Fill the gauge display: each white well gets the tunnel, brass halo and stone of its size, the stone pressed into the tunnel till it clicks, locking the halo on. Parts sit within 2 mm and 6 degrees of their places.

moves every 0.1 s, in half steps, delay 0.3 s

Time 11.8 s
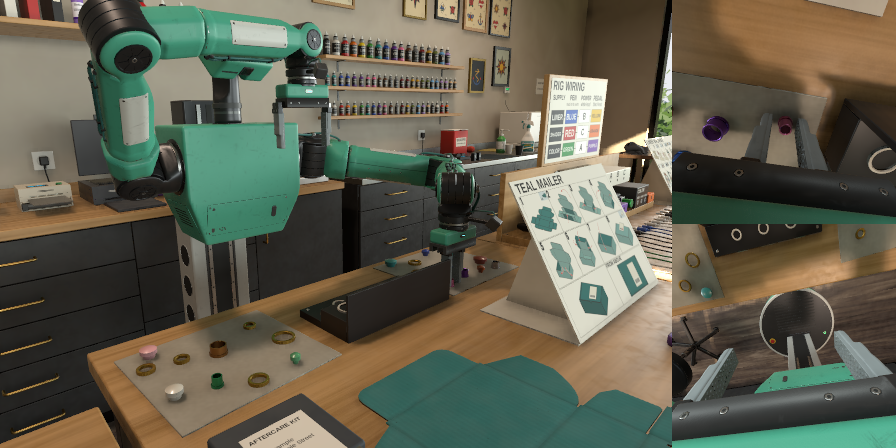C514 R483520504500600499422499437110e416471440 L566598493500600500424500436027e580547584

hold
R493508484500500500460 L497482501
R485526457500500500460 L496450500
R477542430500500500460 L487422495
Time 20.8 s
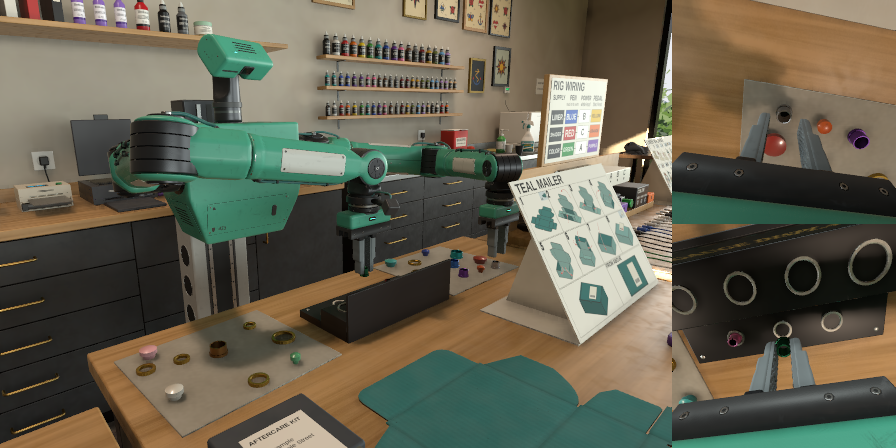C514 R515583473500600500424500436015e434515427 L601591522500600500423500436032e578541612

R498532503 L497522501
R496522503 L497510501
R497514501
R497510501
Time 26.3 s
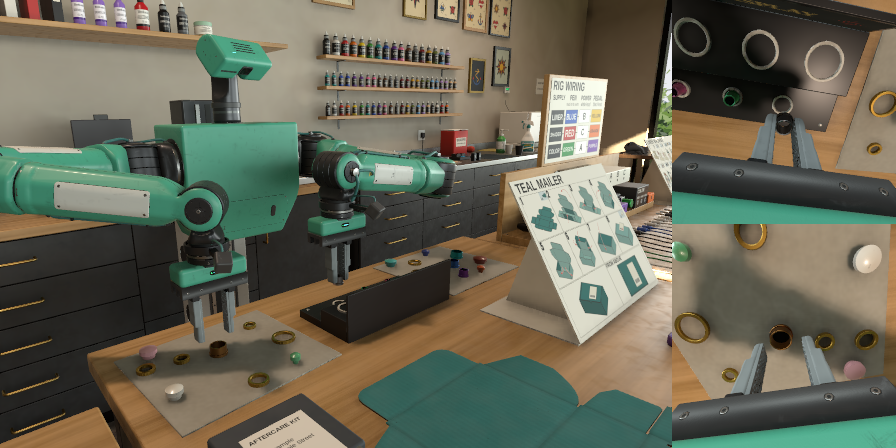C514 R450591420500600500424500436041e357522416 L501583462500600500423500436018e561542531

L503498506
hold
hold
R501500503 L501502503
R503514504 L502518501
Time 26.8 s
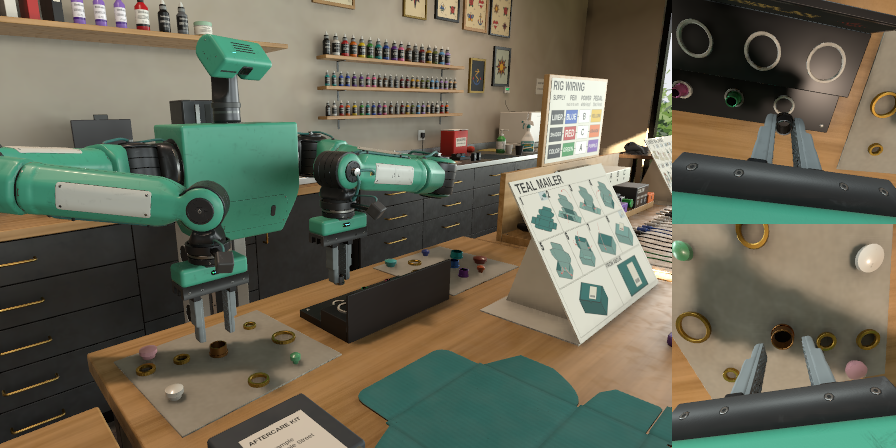C514 R450591421500600500424500436041e358522416 L502583462500600500423500436018e561542532

R504528505 L502536501
R503530504 L501540503
R501522503 L501532503
R499512502 L501522503
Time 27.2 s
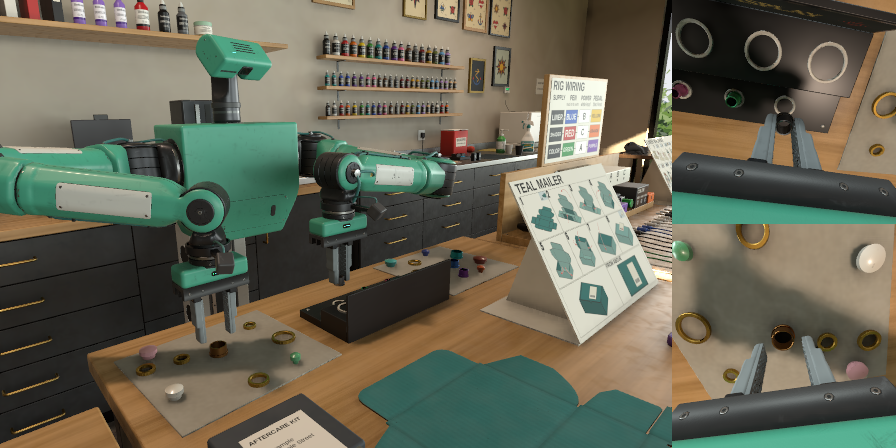C514 R450593421500600500424500436041e359524415 L502586462500600500423500436018e561544532

L498516503
L498510503
L501508503
hold
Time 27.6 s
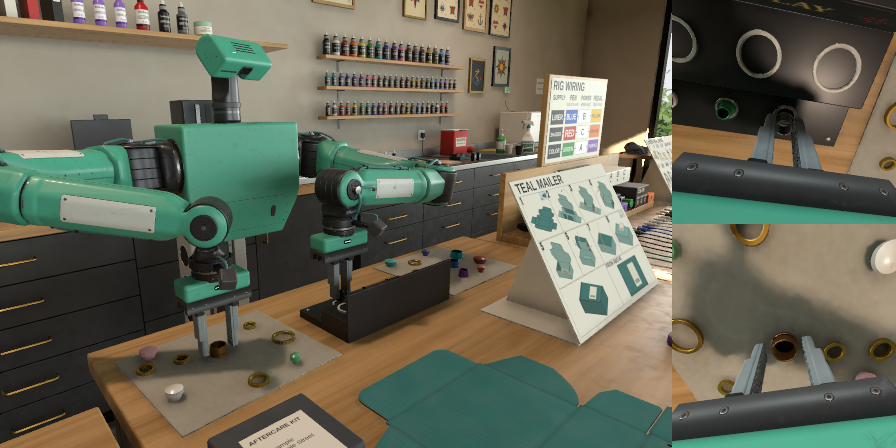C514 R451598421500600500424500436041e359525415 L502592462500600500423500436018e561547533

L501502503
hold
hold
R501498503500500500478 L501498503
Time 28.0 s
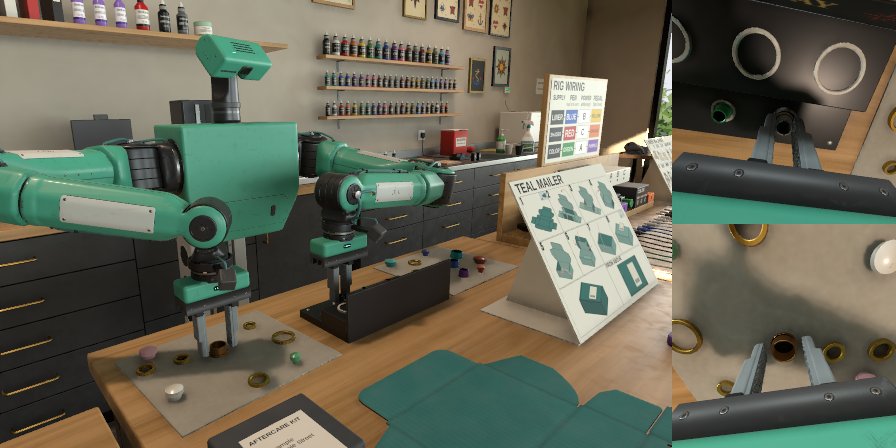C514 R451597421500600500424500436041e359525415 L502594462500600500423500436018e561548533

L502496501
hold
L500498500
L499502502
R500496504500500500490 L499504502
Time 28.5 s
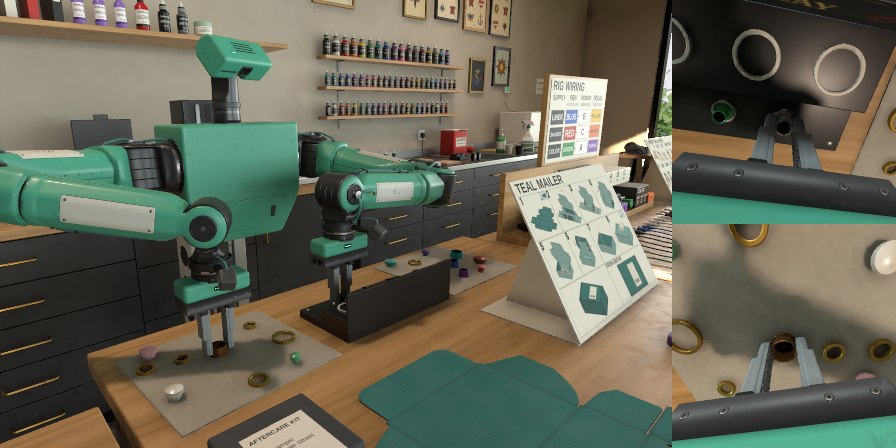C514 R451597421500600500424500436027e359525415 L502593462500600500423500436018e561547532

L501504503
R501498503 L501502503
hold
hold
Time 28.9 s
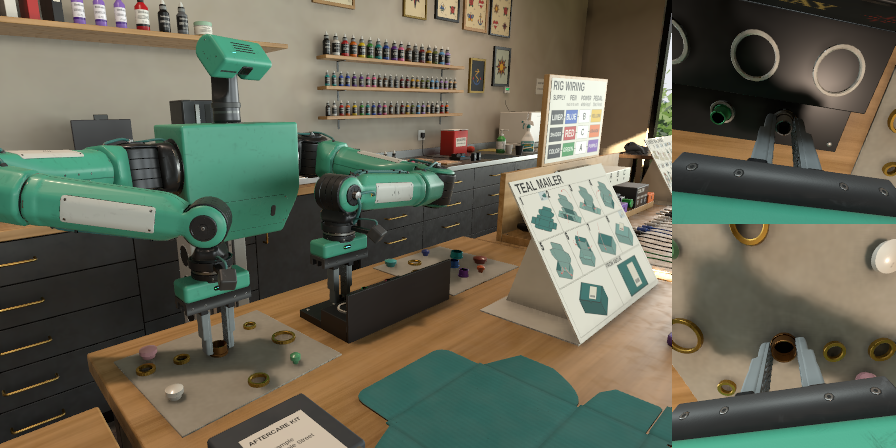C514 R451597421500600500424500436027e359525415 L502594462500600500423500436018e561548532

L501500503
L501500503500500500510
L501500503500500500509
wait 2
R501492503 L501494503
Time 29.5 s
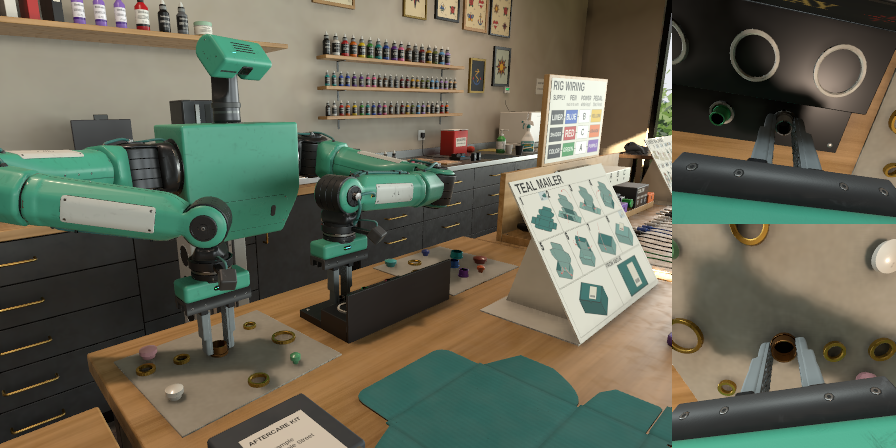C514 R451597421500600500424500436027e359525415 L502595462500600500423500436028e561548532

R504462505 L504466505
R514430508e512470500 L510438510500500500508
R542420523e540460495 L534428526
R571430537 L562438541
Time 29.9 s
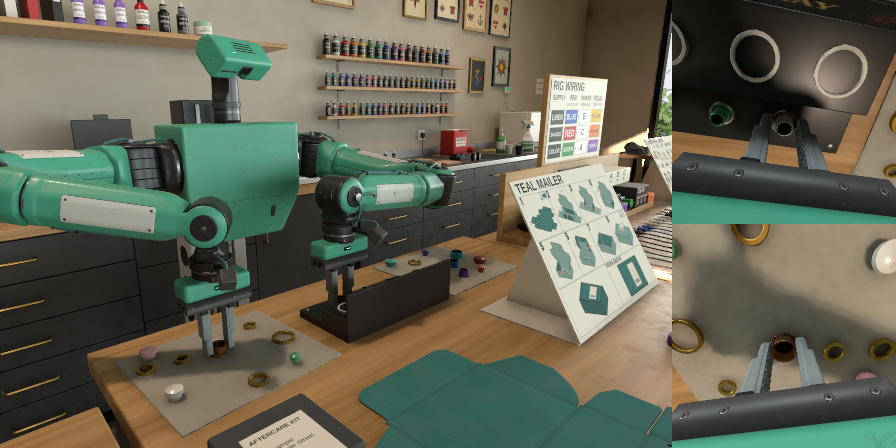C514 R451595421500600500424500436027e359524415 L503592462500600500423500436027e561547533

R593454547 L584462551
R600472551 L591484555
R602484552e613482499 L589496559e541494587
R602486552 L589498559
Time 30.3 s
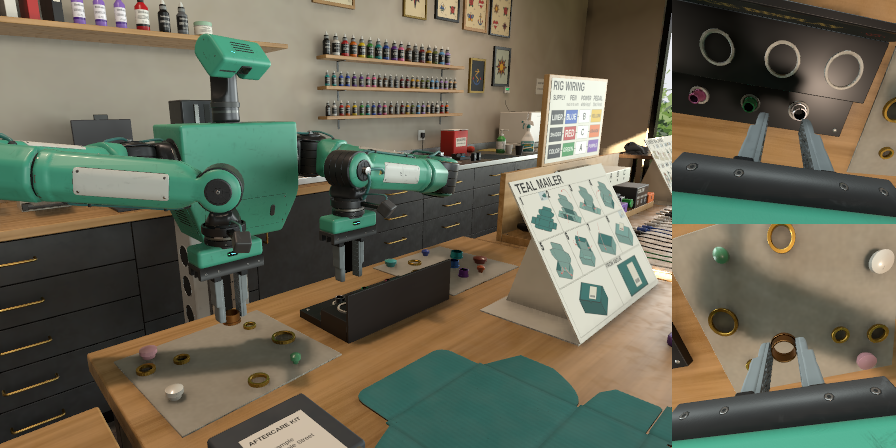C514 R461582426500600500424500436027e372517414 L511581467500600500423500436035e568541542

R603484553 L590498560
R603486553 L591498558
R602488552 L591500558
R600488551e607492530 L589500559
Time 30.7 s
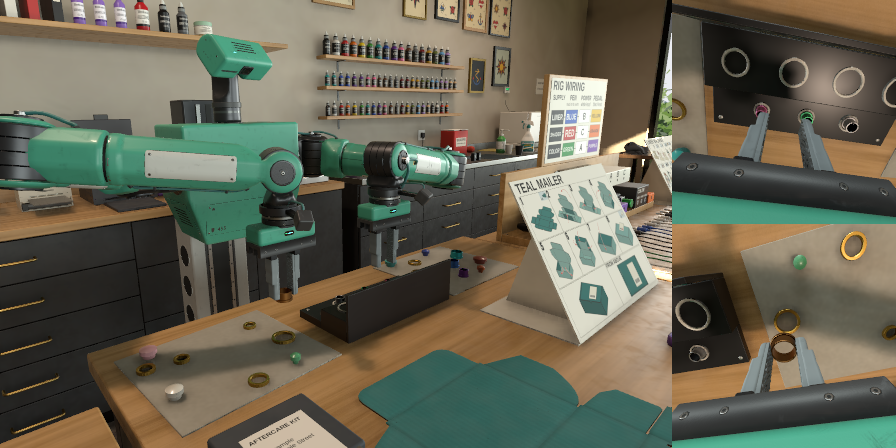C514 R483578437499600500423500436027e396514414 L530580479500600500423500436035e576540561

R598490550 L589500559
R592492549 L589498559
R574502539 L590502557e505494574
R550510525 L586506555e501494567
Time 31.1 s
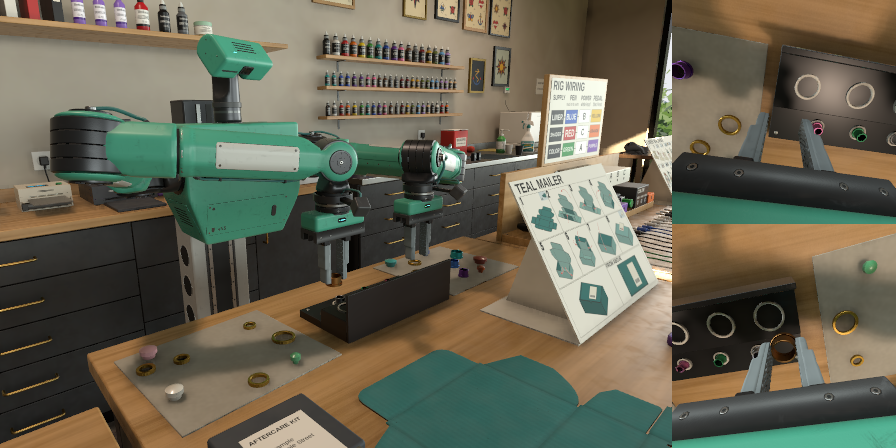C514 R505576447499600500423500436027e418512420 L550580491499600500423500436035e580540580

R524510511 L579520551e499500564
R505502503 L567534544
L545544530
L522542514
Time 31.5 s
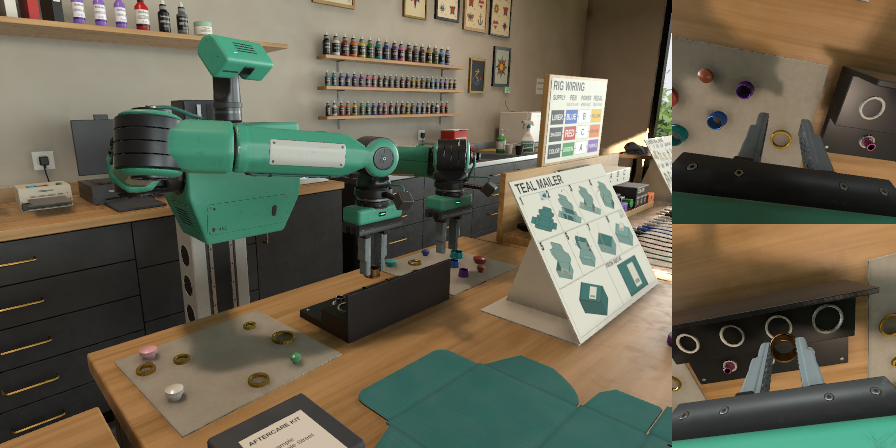C514 R519577455499600500424500436027e431514426 L569581503499600500423499436035e580539595

L504526505
hold
hold
hold
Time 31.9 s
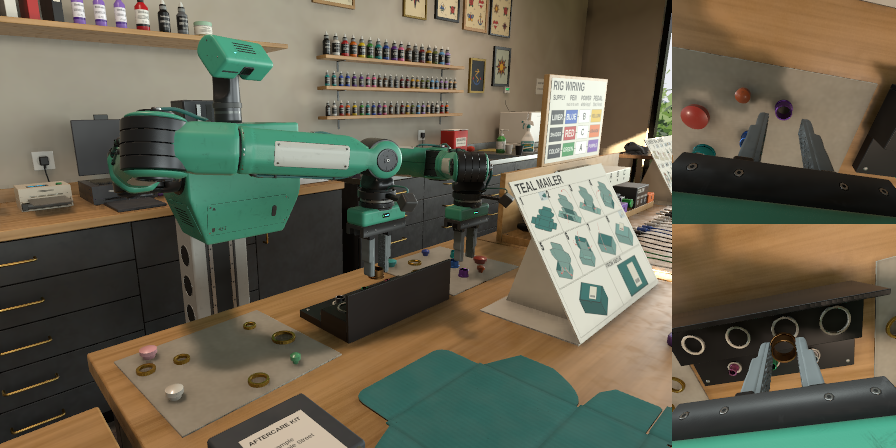C514 R520577455500600500424500436027e431514426 L577590509499600500423499436035e580542601

L497498501
hold
R494498499 L494498499
hold
L494498499
hold
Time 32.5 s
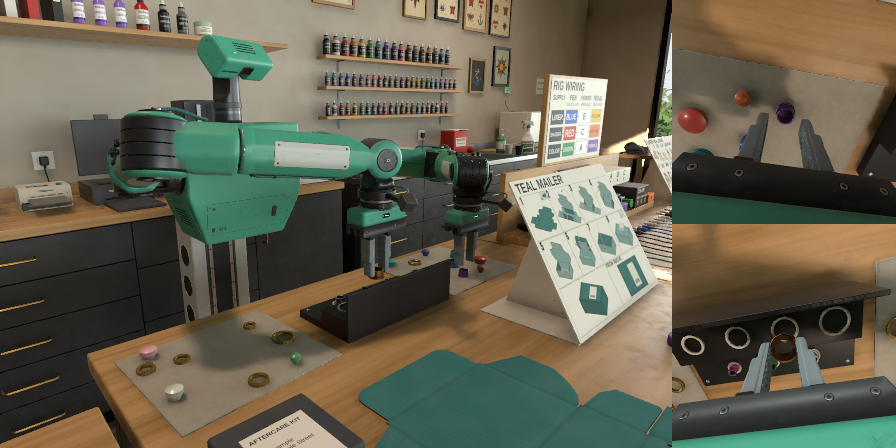C514 R519577455500600500424500436027e430514425 L577591509499600500423500436035e580542601

hold
R498518499 L497514501
R498536499 L497530501
R498542499 L497532501
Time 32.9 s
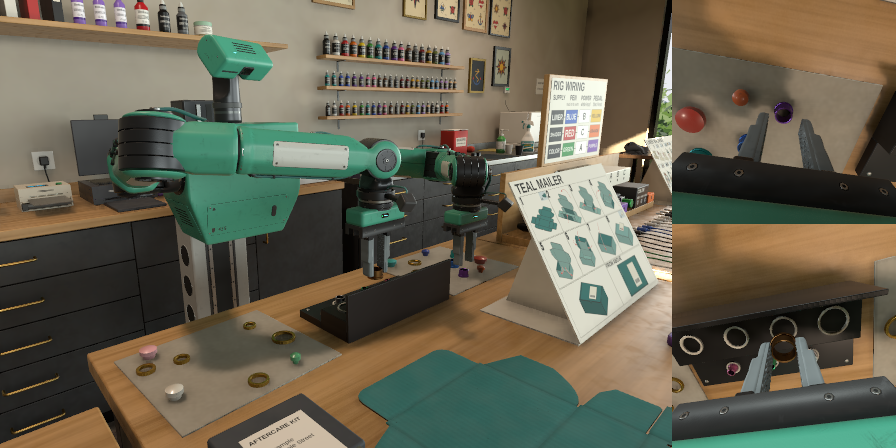C514 R519577455500600500424500436027e430514425 L577591508500600500423500436035e580542601

R499532502 L497522501
R496520503 L497508501
R496514503498500499500
R497510501
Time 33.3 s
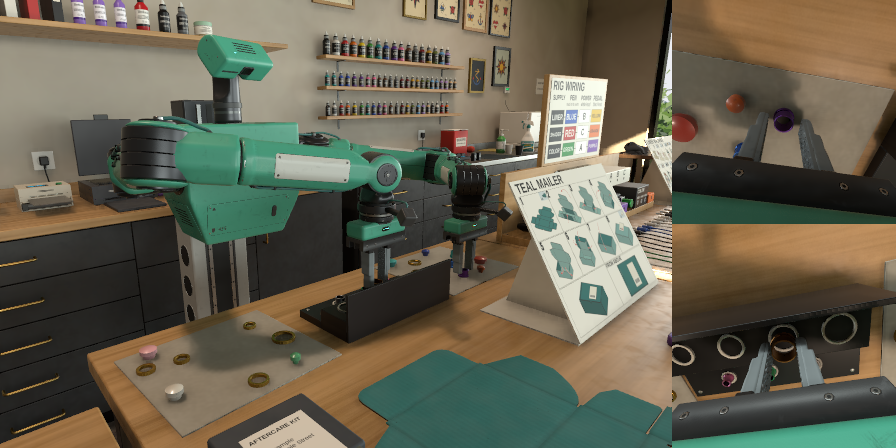C514 R519585454500600500424500436027e431518425 L577597508499600500423500436035e580544601

R497508501
R498504499 L498498499
hold
hold
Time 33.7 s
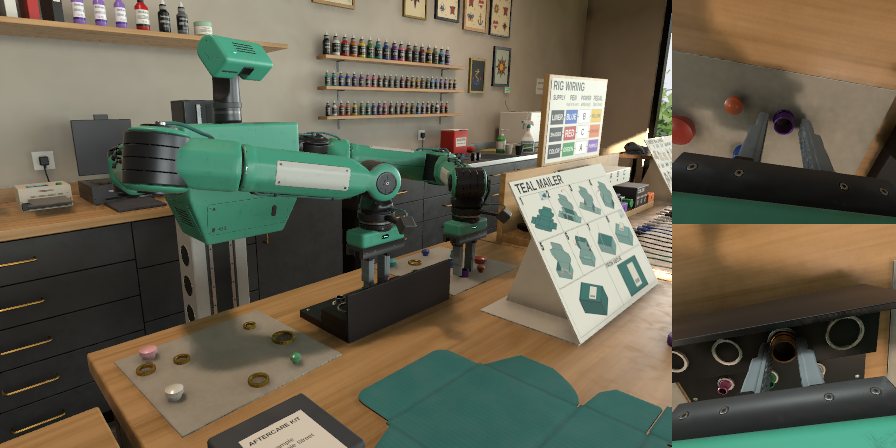C514 R519587455500600500423500436027e431519425 L577597509500600500423500436035e580544601

hold
R496498500
R496500500500500500510 L497498501498500499478
R497500501500500500509 L497498501
hold
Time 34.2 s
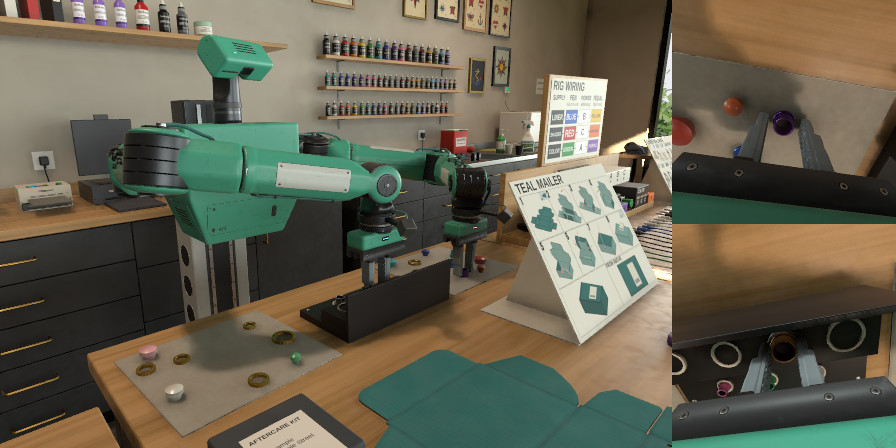C514 R519588455500600500424500436027e431519425 L577597508499600500423500436035e580545601

R497498501
R496494500 L497492501
R489466499 L495466497
R476440498e478464495 L489438491501500498490
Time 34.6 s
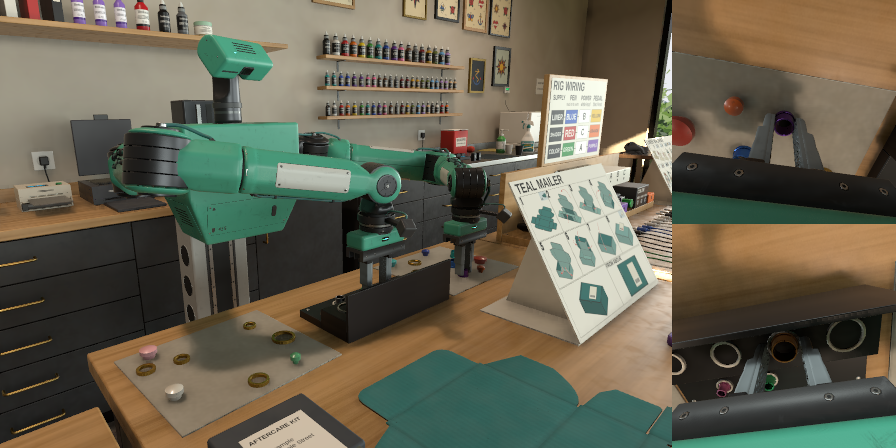C514 R519588455500600500424500436036e431519425 L577597508500600499423499436021e580545601

R442442493 L472422475
R409466486 L456426460
R392492481 L441442442e503482424
R389506482 L432460433e501486420
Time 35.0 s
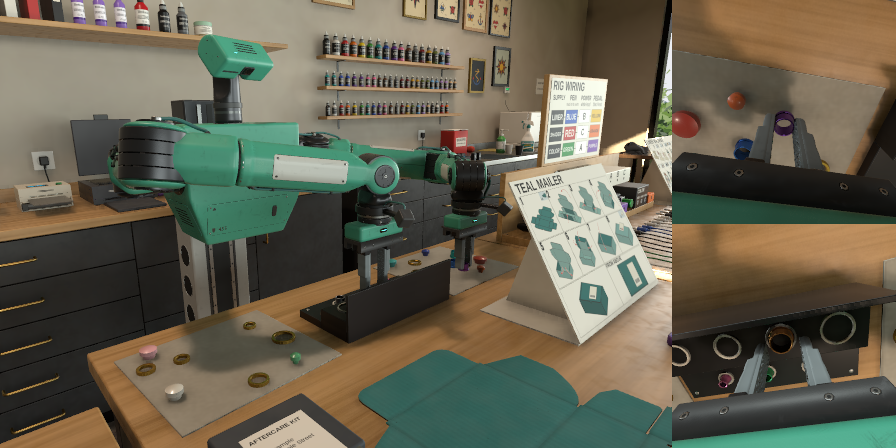C514 R516581454500600499424500436036e426513423 L575589507500600500423500436021e580541598

R390514484 L428474432e497492416
R391516485 L426480431499500502500
R391518485 L428484432
R391518483 L433488435
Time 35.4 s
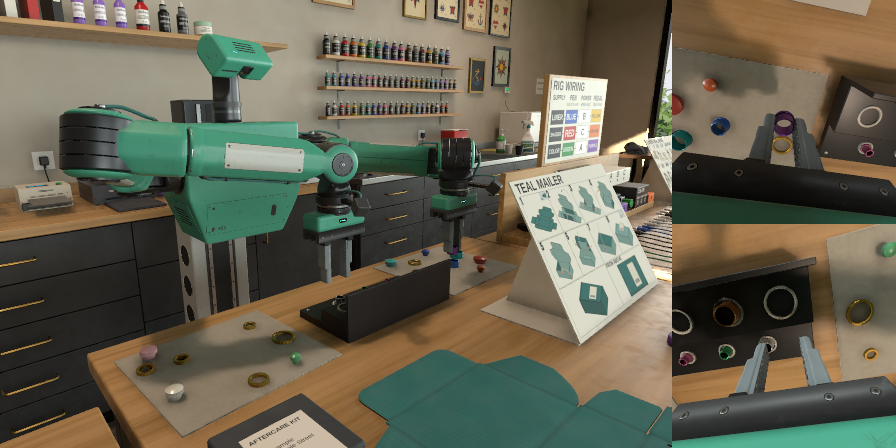C514 R494579450500600499424500436036e405512416 L563579495501600500423501436021e580538582

R394522485 L446498449
R404528488 L462506465
R429534492 L482506483
R457534495e462514502
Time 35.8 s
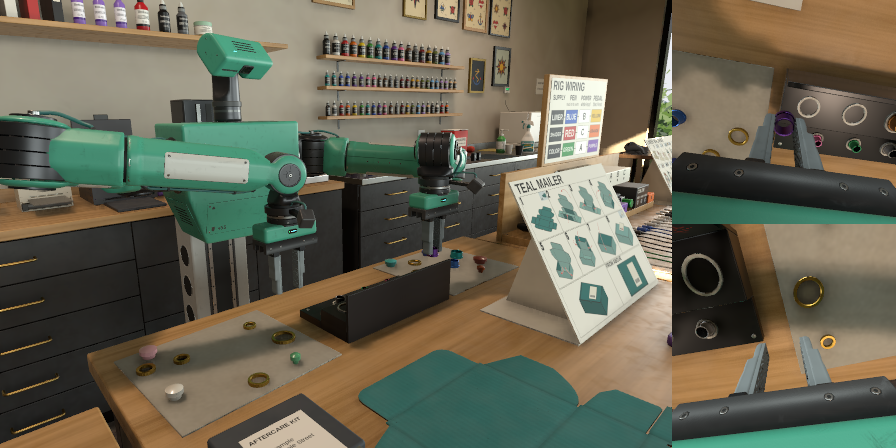C514 R472583447501600500424500436036e383516413 L549576481500600500423500436021e578539566

R482520499 Le499498497
R495506502
hold
hold
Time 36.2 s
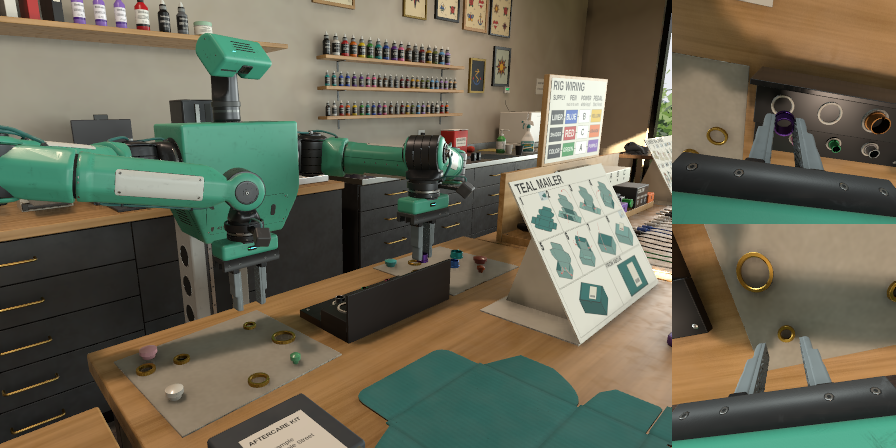C514 R459591445500600500424500435036e372519413 L546577477500600500423500436021e577539563

hold
hold
R502498501
L500498504
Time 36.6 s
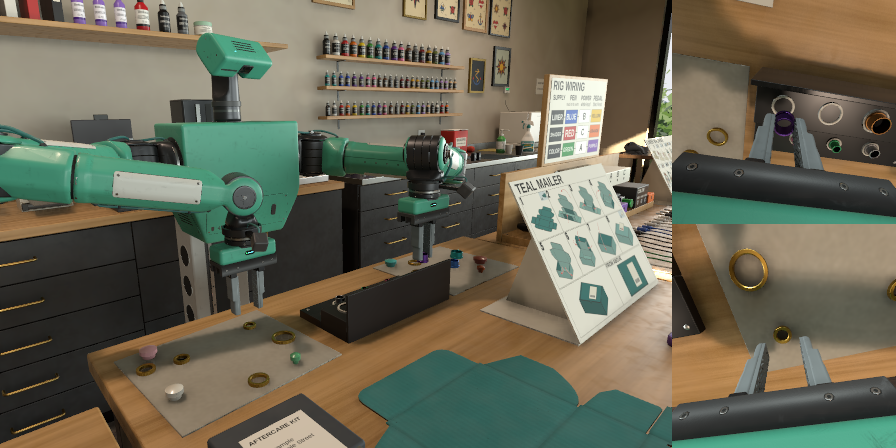C514 R459591445500600500424500436036e372519413 L546577477500600500423500436021e577539563

hold
hold
hold
R501520503 L499518502
R501542503 L498536503
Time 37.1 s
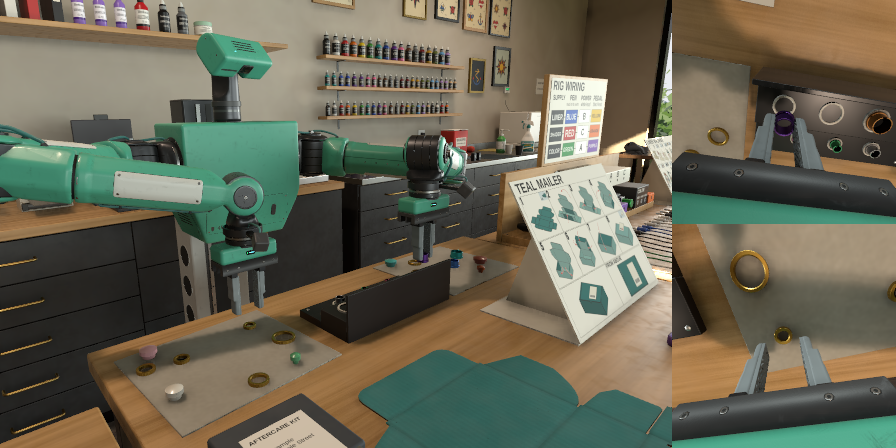C514 R459591445500600500424500436036e373519413 L546577478500600500423500436021e577539563

R499544502 L498540503
R499530502 L499532502
R498514503 L499522502
R498504503 L499516502
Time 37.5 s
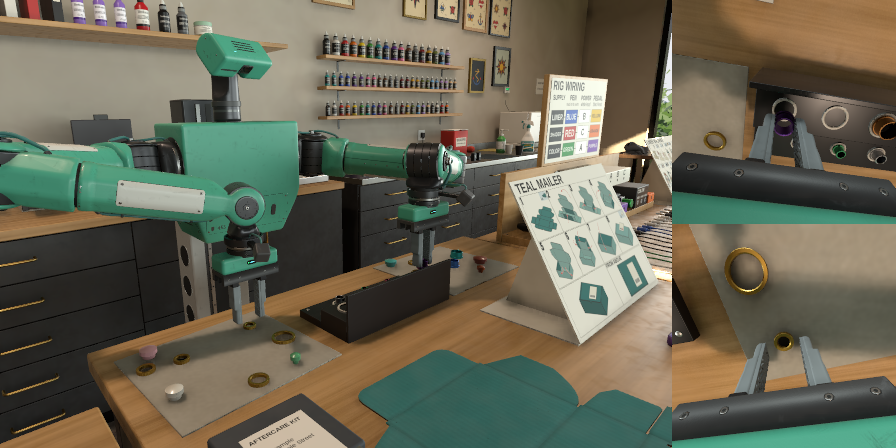C514 R459597444500600500423500436036e374522413 L546583478500600500423500436021e577542564

L499510502
L499508502
L499504502
hold
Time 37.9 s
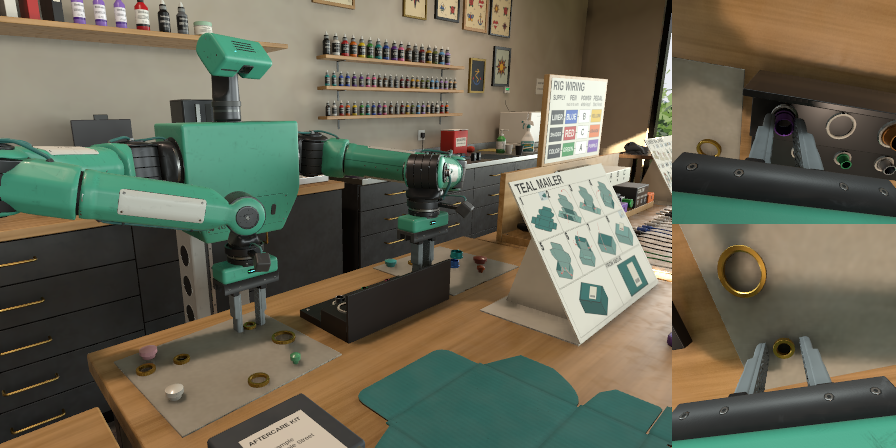C514 R459599445500600500424500436036e374523413 L546587478500600500423500436021e577544564

hold
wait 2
R499498502500500500479 L499500502500500500510
L499500502500500500509
hold
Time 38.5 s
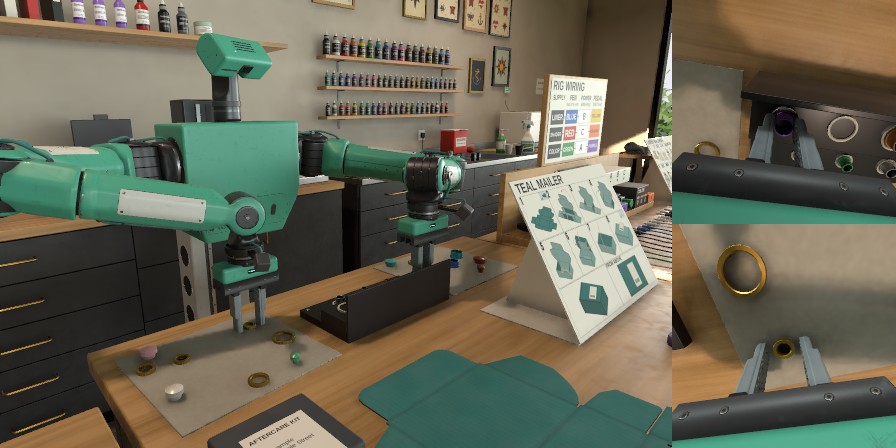C514 R459599445500600500424500436036e374523413 L546588478500600500423500436021e577544564

hold
R499494502 L498494503
R504468505 L502468508
R513440510 L509444517500500500508e505472507
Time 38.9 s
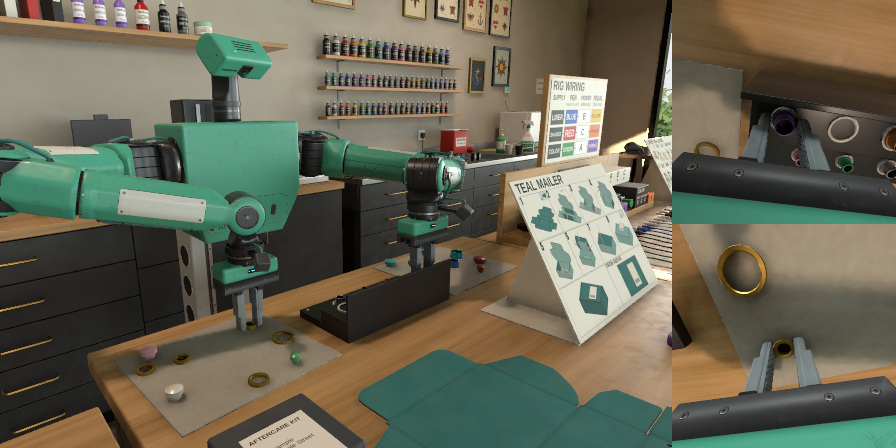C514 R459599445500600500424500436023e374523413 L546588478500600500423500436030e577544564

R537434523 L524446543e512472536
R564446538 L541470571e517482569
R583464548e597474503 L552494584
R588478551 L554508587
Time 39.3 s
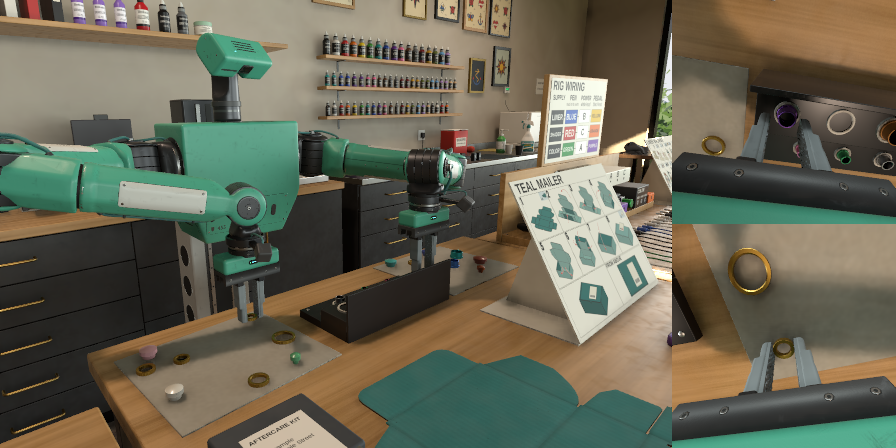C514 R461591446500600500424500436023e377519413 L547581480500600500423500436038e578540568

R588490551 L552516588
R588494551 L550520587
R588494551 L549520585
R588492551e600494530 L549520585
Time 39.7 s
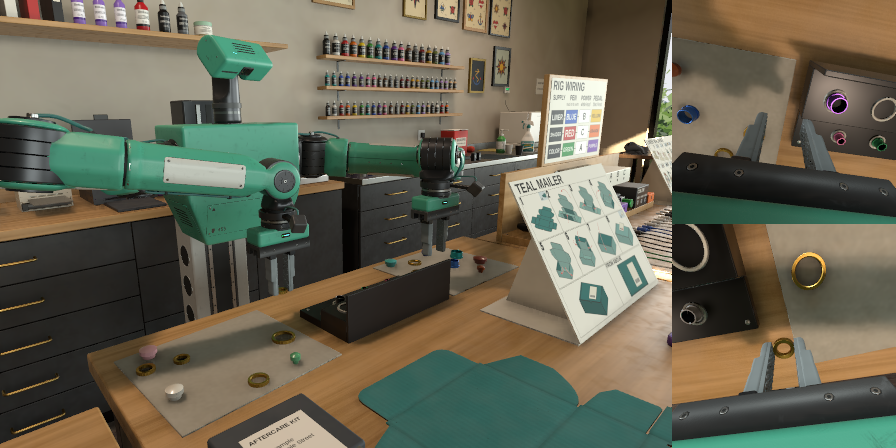C514 R478585456499600500424499436023e399515415 L558580497500600500423500436038e581539589

R586494550 L547522584
R588492551 L544522577
R586492550 L532524557
R587494549 L521524537
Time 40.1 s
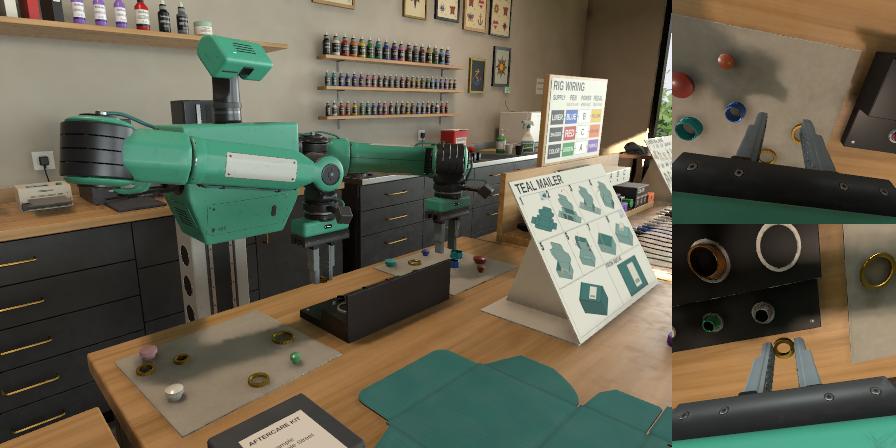C514 R497584466499600500424499436023e421514421 L569585515500600500423500436038e579540609

R586496548 L508514518
R578500546
R560506536
R539512524 L496498500
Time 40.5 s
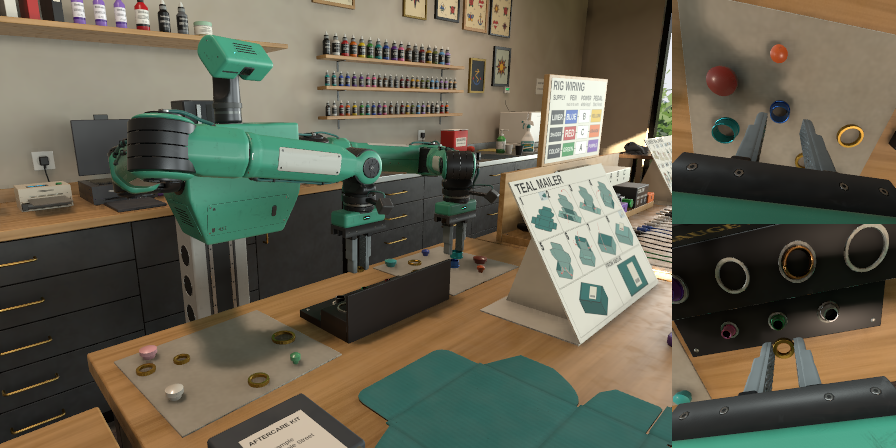C514 R517583477499600500423499436023e439515431 L575591526500600500423500436038e576540619

R518510512
hold
hold
hold
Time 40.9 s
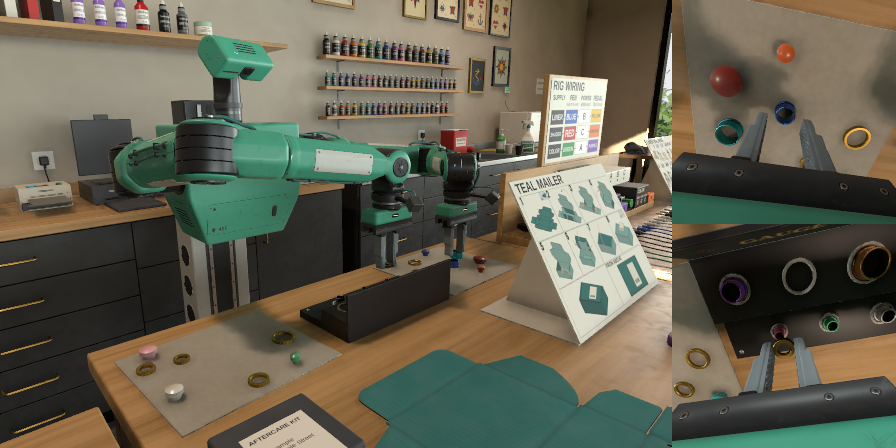C514 R528585484499600500424499436023e449518437 L575591527500600500423500436038e576540619

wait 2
R497498498
L497496498
R496498500
L496498500
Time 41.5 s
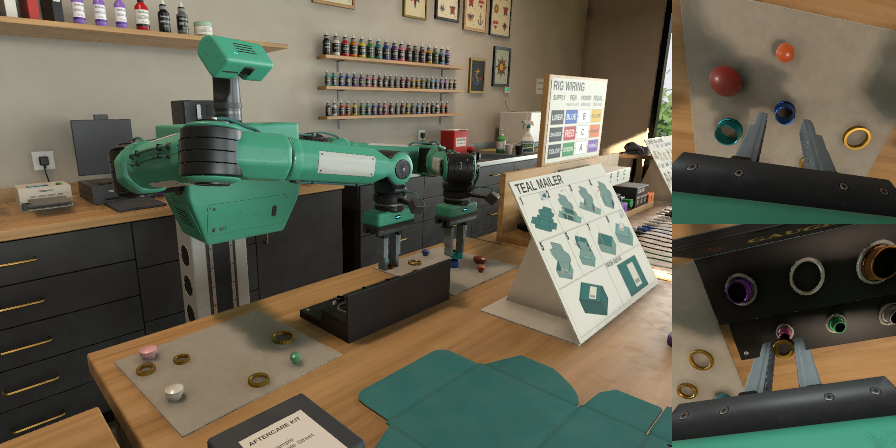C514 R529585484500600500424500436023e448518437 L575591527500600500423500436038e576540619

hold
L497498501
R497506501e502502501 L497506501
R497520501e503506502 L497522501
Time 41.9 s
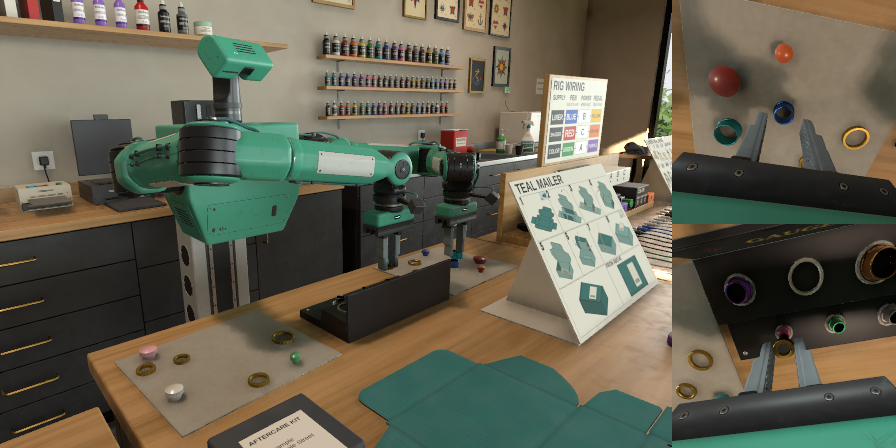C514 R528585484500600500424500436023e448518437 L575591526500600500423500436038e576540619

R497528501 L496532503
R497526501 L497528501
R497518501 L497516501
R495514502
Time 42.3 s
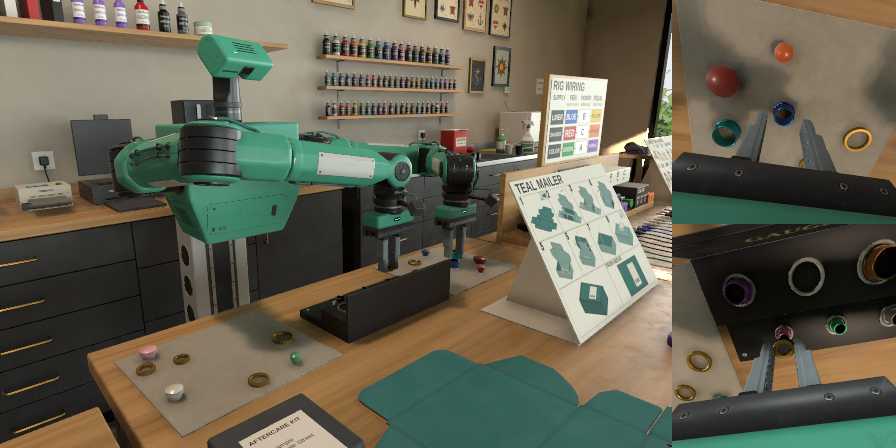C514 R528588484500600500424500436023e449519437 L575594526500600500423500436038e576541619

R495508502
R497502501
R498500499
hold
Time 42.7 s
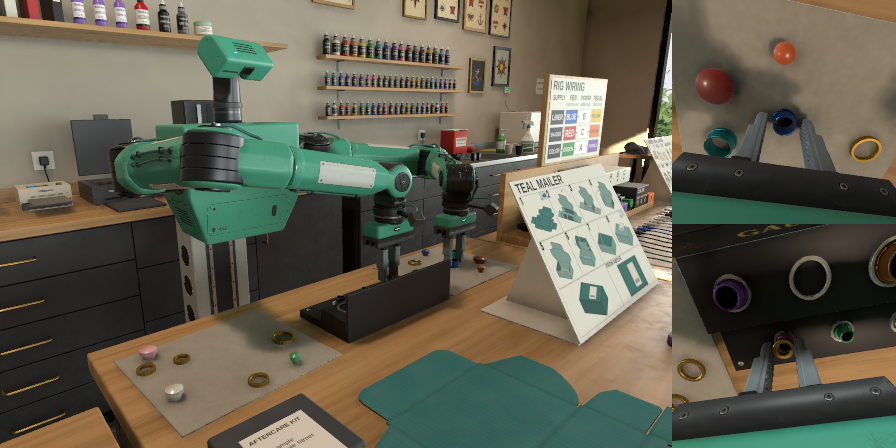C514 R528592485500600500424500436023e449520437 L575597526500600500423500436038e576542619

hold
R497504501
R497510501
R497510501
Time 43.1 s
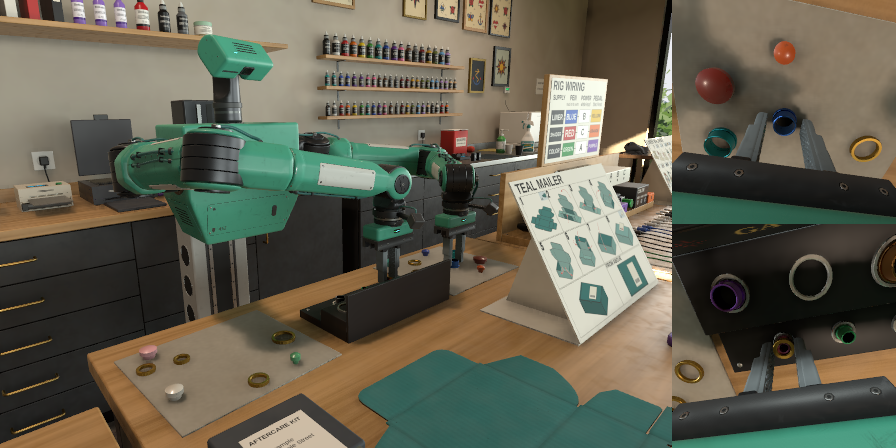C514 R528593484500600500424500436023e449521437 L575597526500600500423500436038e576542619

R497508501
hold
hold
R497498501500500500510 L497498501501500498478
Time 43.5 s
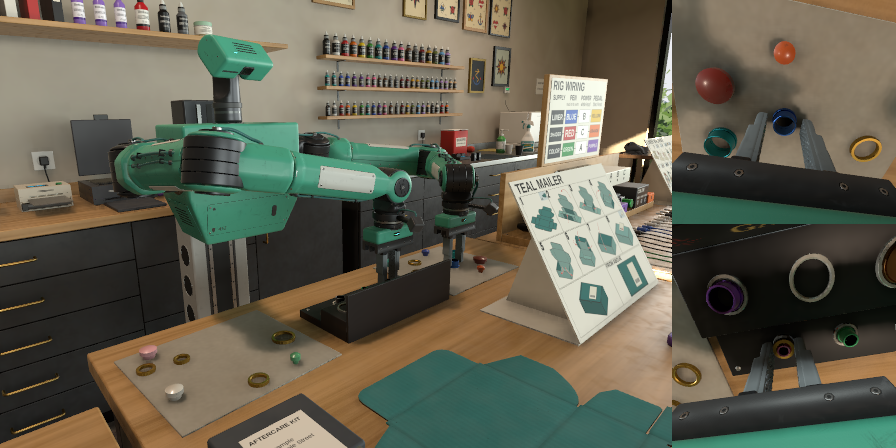C514 R528595484500600500424500436023e449522437 L575597526500600500423500436038e576542619

R497498501500500500509
hold
hold
R497492501 L498492499
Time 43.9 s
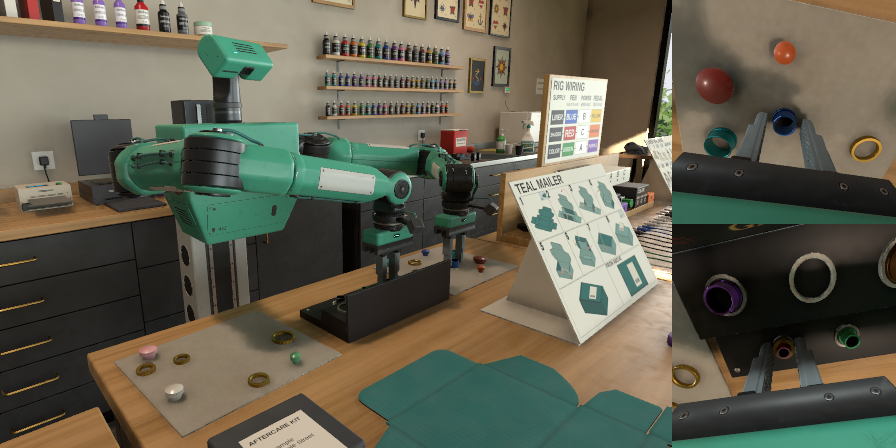C514 R528595484500600500424500436033e449522437 L575597527500600500423500436028e576542619

R491462495 L496464495
R482434488501500498504 L488432489
R454436468 L471420466e513484457
R426456447 L454428442500500500500e517486432
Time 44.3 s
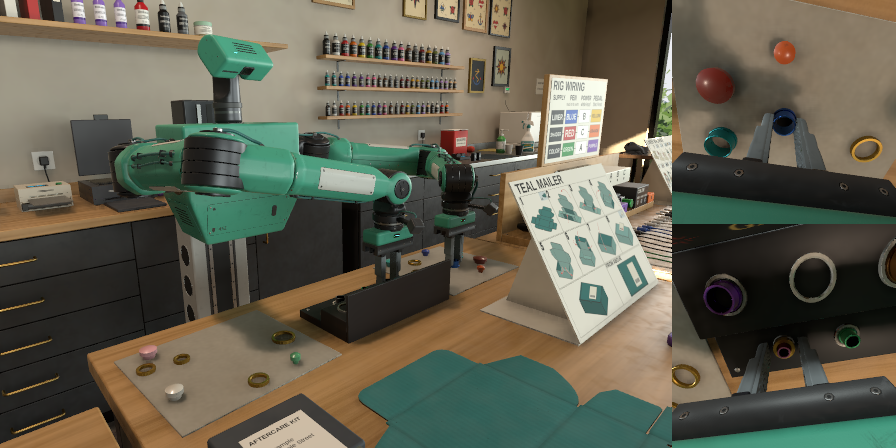C514 R528594485500600500424500436032e449521437 L575596526500600501423500436024e576542618

R410480432 L441450421e518494409
R405494429 L435470411e515500399
R405504431 L433482410e509502389
R404506433499500502500 L432486412e503504392
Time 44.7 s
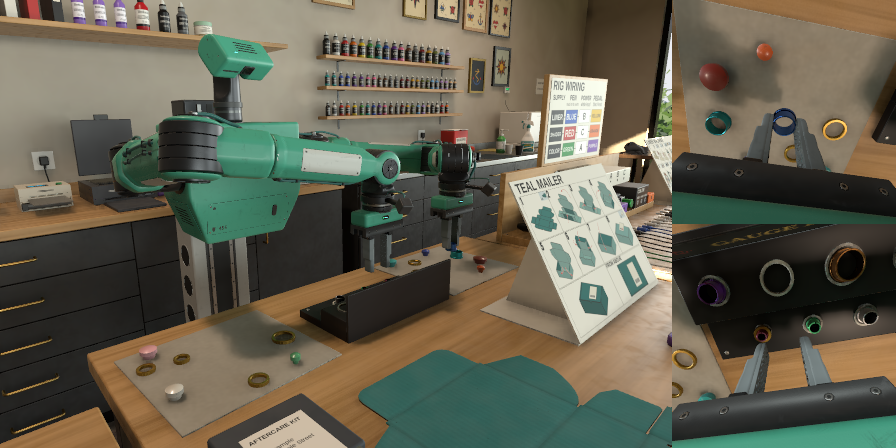C514 R518583476501600500424501436036e434515428 L569582518500600500423500436024e579539606

R404506433 L432486412e497502391
R404502433 L432486409e491500389
R403508432 L432488409e484498388
R405504431 L433486410
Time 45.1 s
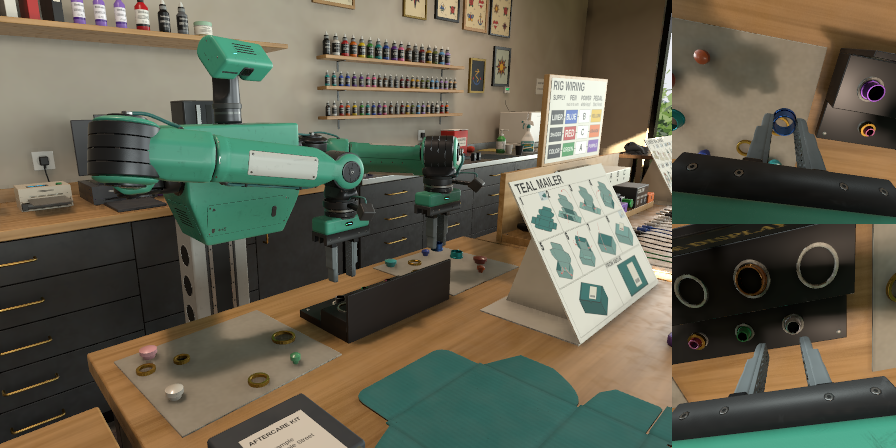C514 R498583462501600500424500436036e413514418 L555578499500600500423500436024e580539583

R405504431 L434490413
R407502432e389506493 L438492418
R406506434 L449502435
R406506434 L465510455
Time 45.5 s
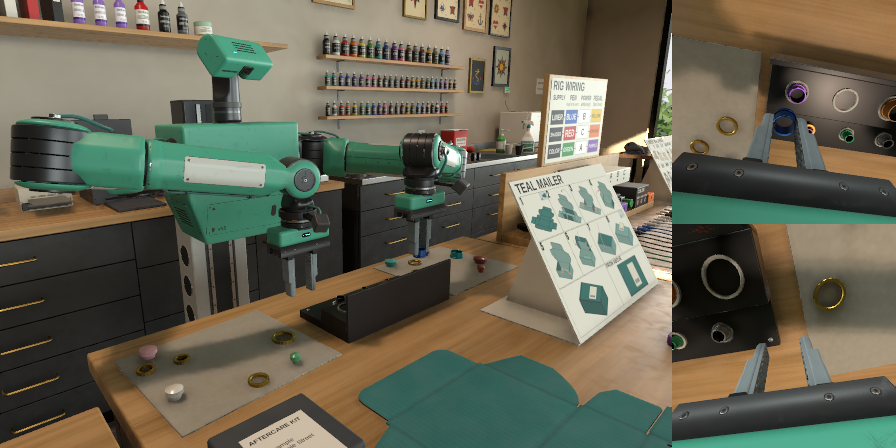C514 R479585447501600500424500436036e389517413 L542576479500600501423501436024e576538560

R408504435 L484510480
R408504435 L496502495
R411508434e405510523
R415510439
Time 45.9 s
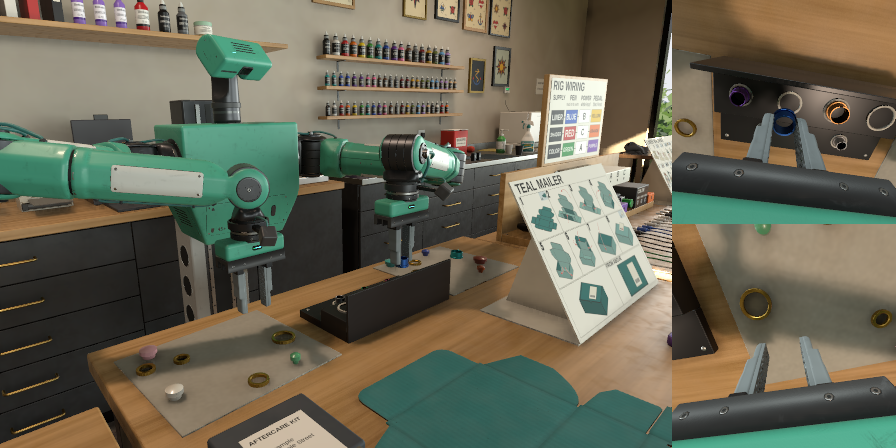C514 R459586432501600500424500436036e365519414 L532577467500600501423501436024e571539548

R433514451
R454518468
R478512486 L501500503
R493504496
